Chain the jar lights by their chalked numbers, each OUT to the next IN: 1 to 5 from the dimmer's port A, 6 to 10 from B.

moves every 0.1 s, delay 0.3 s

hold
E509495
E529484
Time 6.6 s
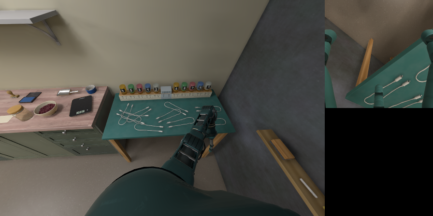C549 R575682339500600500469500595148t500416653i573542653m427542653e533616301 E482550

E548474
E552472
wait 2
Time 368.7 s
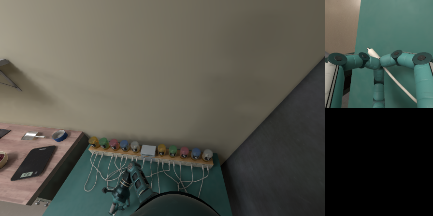C542 R437711271471581448539559571001t500494634i509505636m491505636e492645264 E517543

R516491515499516502500t500507495i486492488m514492488
R518490517499518502500t500508495i485491487m515491487
R519489518500519502500
R519490518500519502500t500509494i484491486m517490486
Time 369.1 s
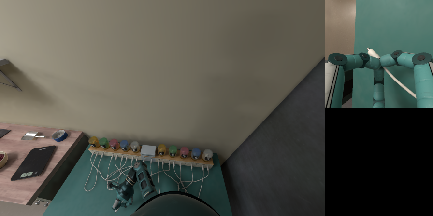C542 R441708277461579453549561562001t500495634i509505636m491505637e498647260 E517543

R519491517499519502500t500509493i483490485m517490485
R520493516499519502500t500510493i482490484m518490484
R521494516499519502500t500510492m519489483
R521496516499519501500t500511492i481489483m519489482
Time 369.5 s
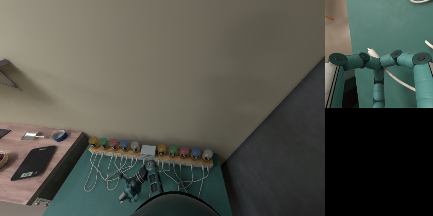C542 R449704284447577465562563546001t500495634i509505637m491505637e504648252 E517543

R521497516500519501500t500511491i481489481m520488481
R522498515500519501500
R523498515499519501500t500512490i479488480m521488479
R523499515499519501500
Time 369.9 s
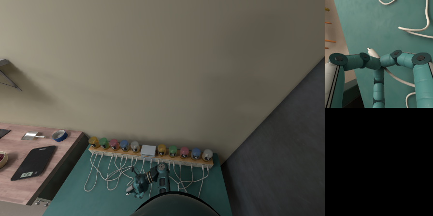C542 R458702292437576481571566527001t500495634i509505637m491505637e505649245 E517543

R523500514499519501500t500513489i478488478m522487478
R523500513499519501500
R524501513499519501500t500514489i477487477m523487477
R525501513500519501500t500514488i477487476m524486476
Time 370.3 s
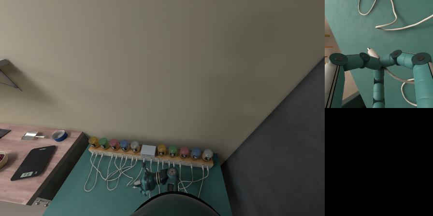C542 R468701299433574500574567503001t500495634i509505637m491505637e504648240 E517543

R526501513500519501500
R526502512499520501500t500515487i476486474m525486474
R527502511499519501500
R527502511499519501500t500516486i475485473m526485472
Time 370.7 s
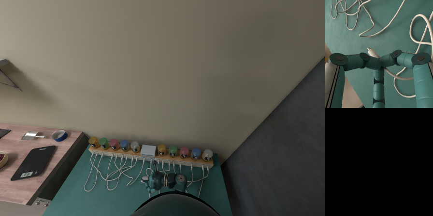C542 R479701305433572518570569482001t500495634i509505637m491505637e502648237 E517543

R528502511499519501500
R528502510499520501500t500517485i474485471m526485470
R529502510499520501500
R530502509499519502500t500518484i473485469m527484469
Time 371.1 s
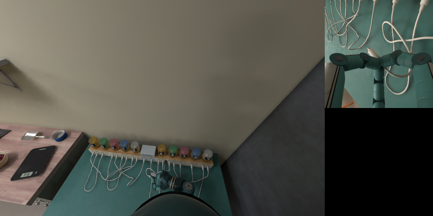C542 R489702309438571533562570465000t500495634i509505637m491505637e499648236 E517543

R531503508500519502500
R531503508500519501500
R531503508499519502500
R531504507499519502500
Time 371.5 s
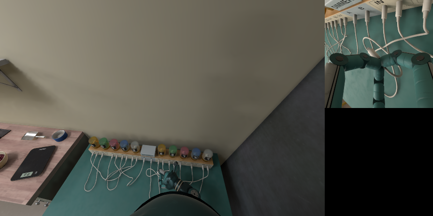C542 R502703314447570548548571448000t500496634i509505637m491505637e496648237 E517543

R531504506499519502500
R531504505500519502500
R531505505500519502500
R531506505499520503500
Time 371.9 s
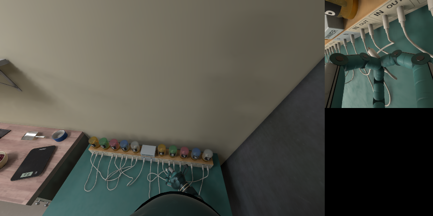C542 R516705317460569560530572437000t500496634i509505637m491505637e495648238 E517543

R530507505499520503500
R529509505499519503500
R527511505499519504500
R524511505500518504500
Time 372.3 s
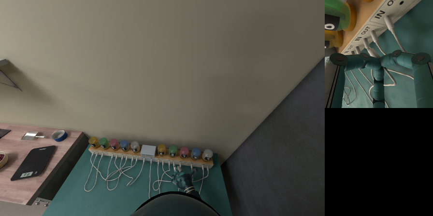C542 R531707319477568569505572431000t500496634i509505637m491505637e495648239 E517543

R519511505500516504500
R514510505499513503500
R508508503499510502500
R504506502499507502500
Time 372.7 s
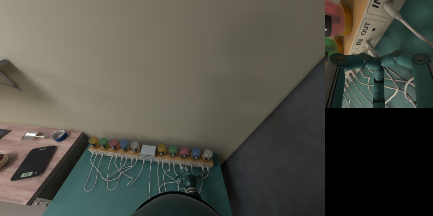C542 R540712321490568573483571432000t500496634i509505637m491505637e496648239 E517543

R502503501
hold
hold
R500500500
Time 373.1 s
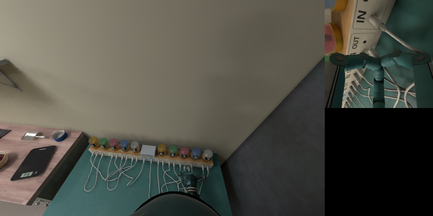C542 R542714322495568573476570433000t500496634i509505637m491505637e497648239 E517543

hold
hold
hold
hold
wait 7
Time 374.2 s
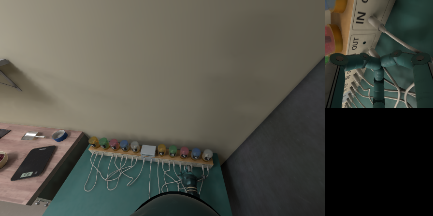C542 R542714322495568573476570433000t500496634i509505637m491505637e497648239 E517543

hold
R501500501505502499500
R502500502510503498500
R502500503508502499500
R502500505
R501500506
R500500506
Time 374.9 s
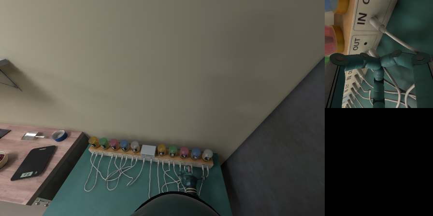C542 R543714323498562579476576440000t500496634i509505637m491505637e499648240 E517543

R500500506
R501500507
R502499509
R502498513
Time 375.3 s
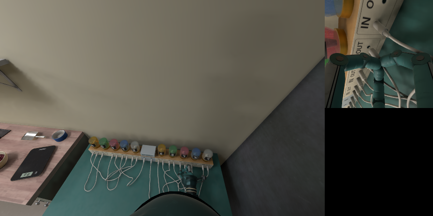C542 R543714325498561579476576440000t500496634i509505637m491505637e500648241 E517543

R502499514
R504499514
R504499513t500517485i473484470
hold
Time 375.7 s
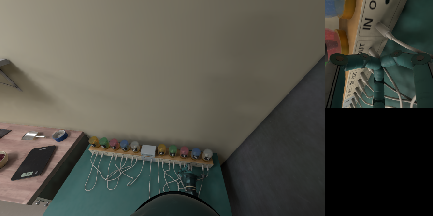C542 R543714328497561579475576440001t500496634i509505637m491505637e501648243 E517543

R502499505
R501499501
R501500500
hold
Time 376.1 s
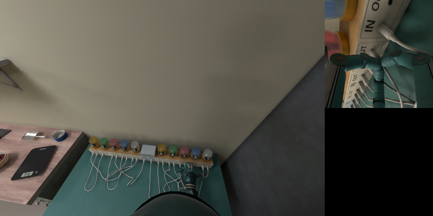C542 R543714329497562579475576440001t500496634i509505637m491505637e502648243 E517543

hold
hold
R501500499t500510490i479488478m521488478
R501500498t500496499i494497492m506496492
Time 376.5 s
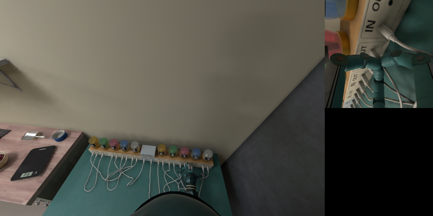C542 R544714328497561579476576440000t500496634i509505638m491505638e502648241 E517543

R500500497t500486503i506503498m494503498
R499499496t500485503i508505499m492505499
R499496493t500490502i509505501m491505501
R499492491t500496500i508504501m495503501
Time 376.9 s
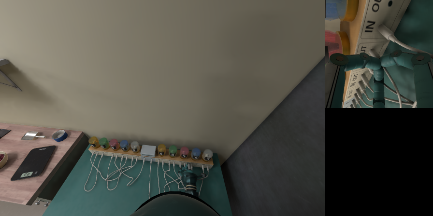C542 R544714327497561579476576440002t500494634i509505636m491505636e501648241 E517543

R499488491m499501501
R498485487i500500501
R498483484t500497500i501500500m498501500
R501484481500498499500t500491500i505503500m493504500
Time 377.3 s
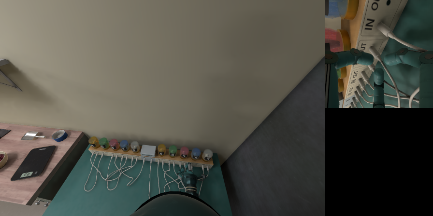C542 R543711325497561579476576440024t500481636i518511636m483510636e498648240 E517543

R505484480501495498500t500487501i510506501m488507501
R512482474501493497500t500486506i514508509m485508509
R516480469500491497500t500485515i512507514m488507514
R516482469499492498500t500487513i510506512m489506512
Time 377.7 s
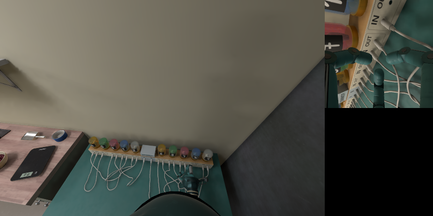C542 R544705318497561579478577440033t500475636i522513636m479512637e491647238 E517543

R513485473499493499500i507504507m493504507
R509488480499495499500t500497502
R507491486499496499500
R504495493t500499500
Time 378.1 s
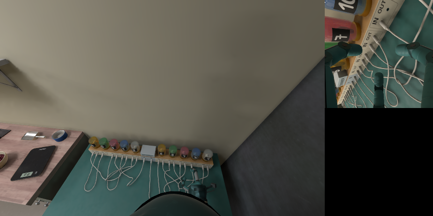C542 R549697306490561579487577438070t500456651i537521650m463522651e493648243 E517543

hold
hold
hold
hold
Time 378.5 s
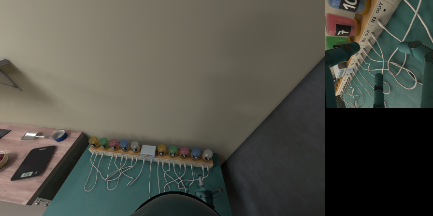C542 R551694301487562577491577437075t500454652i540523652m460523652e495648244 E517543

hold
hold
hold
hold
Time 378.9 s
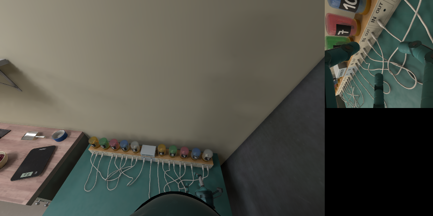C542 R551694301487562577491577437076t500454652i540523652m460523652e495648244 E517543

hold
hold
hold
hold
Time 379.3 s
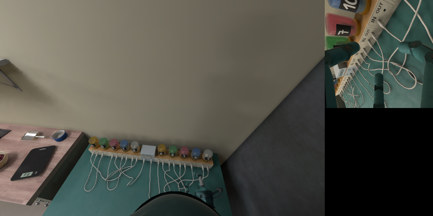C542 R551694301487562577491577437076t500454652i540523652m460523652e495648244 E517543

done
